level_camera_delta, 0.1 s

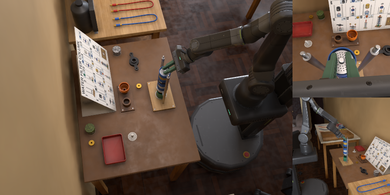R 132 1208 726, -72 68 -13, -19 0 98, 16. Base. Camera 1499, 3 90 43, 100 -3 0

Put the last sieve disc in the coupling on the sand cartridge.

R500500500500500500510 B500500500
